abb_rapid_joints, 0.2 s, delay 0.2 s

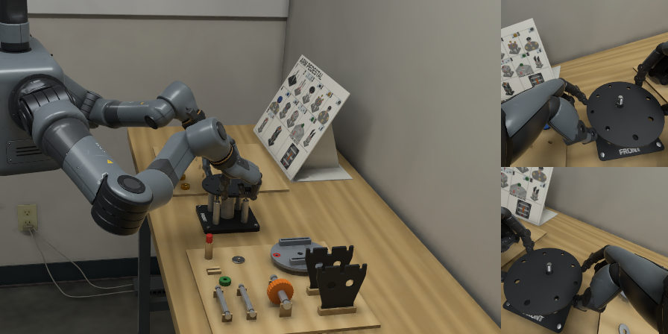R joints 14 73 -30 134 39 -64 82, 517 -208 963, 3 32 -95, 97 -23 -5, 32, tips 17 13 123, 26 79 125, 6 44 75, -13 40 67. L joints 41 28 -54 115 23 -81 81, 534 -64 962, -4 -34 -94, -100 0 4, 32, tips 17 -13 124, 27 -80 125, 6 -44 75, -13 -41 67. Torso joints 671. Base. Camera -205 -1661 1723, 42 82 -39, 90 -43 6
T_ROB_R: MoveAbsJ [14.5,73.3,-30.4,134.3,38.8,-63.7,81.8], vmax, fine, tool0;
T_ROB_R: g_MoveTo 31.7;
T_ROB_R: Set_thumb [16.6,13.3,123.3];
T_ROB_R: Set_index [26.5,79.3,125.5];
T_ROB_R: Set_middle [5.6,43.8,74.8];
T_ROB_R: Set_ring [-13.1,40.2,66.8];
T_ROB_L: MoveAbsJ [40.8,28.1,-53.7,114.7,23.0,-81.0,80.8], vmax, fine, tool0;
T_ROB_L: g_MoveTo 32.0;
T_ROB_L: Set_thumb [16.8,-13.2,123.6];
T_ROB_L: Set_index [26.5,-79.5,125.0];
T_ROB_L: Set_middle [5.6,-43.9,75.0];
T_ROB_L: Set_ring [-13.2,-40.8,66.6];
Set_torso [671.4];
Set_base [0.0,0.0,0.0];

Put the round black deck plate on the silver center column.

T_ROB_R: MoveAbsJ [14.8,72.3,-31.2,134.5,37.7,-64.1,82.8], vmax, fine, tool0;
T_ROB_R: g_MoveTo 16.7;
T_ROB_R: Set_thumb [25.6,19.3,124.3];
T_ROB_R: Set_index [26.5,75.1,124.9];
T_ROB_R: Set_middle [5.6,44.5,74.9];
T_ROB_R: Set_ring [-13.1,40.2,67.5];
T_ROB_L: MoveAbsJ [40.8,27.7,-54.1,114.5,22.8,-80.3,80.9], vmax, fine, tool0;
T_ROB_L: g_MoveTo 16.9;
T_ROB_L: Set_thumb [22.8,-18.2,123.6];
T_ROB_L: Set_index [25.5,-72.9,124.8];
T_ROB_L: Set_middle [5.6,-43.7,75.7];
T_ROB_L: Set_ring [-13.1,-41.0,66.7];
